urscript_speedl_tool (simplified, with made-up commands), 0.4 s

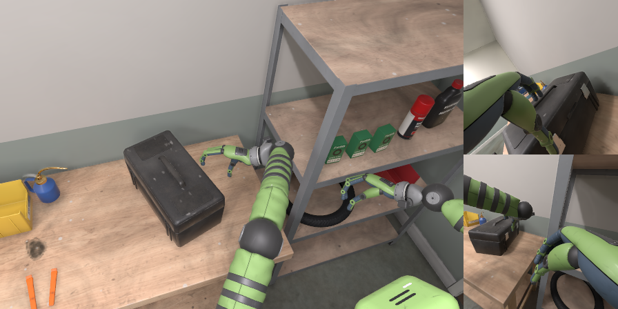R 425 932 607, -52 86 -2, -44 -25 87, 21, tips 15 23 147, 23 59 143, 6 59 143. L 5 995 775, -53 85 6, 84 53 -10, 98, tips 15 18 143, 23 -96 144, 6 -93 144. Camera 2094, 4 76 64, 100 -6 0

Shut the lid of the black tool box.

right: speedl(in_tool([0.000, 0.000, 0.000, 0.00, 0.00, 0.00]), a=5)
right: rq_move(210)
right: set_thumb([0.000, 0.000, 0.000])
right: set_index([0.000, 0.000, 0.000])
right: set_middle([0.000, 0.000, 0.000])
left: speedl(in_tool([-0.032, 0.041, -0.099, 0.00, 0.00, -0.02]), a=5)
left: rq_move(39)
left: set_thumb([0.000, 0.000, 0.000])
left: set_index([0.000, -0.002, -0.002])
left: set_middle([0.001, -0.003, 0.000])
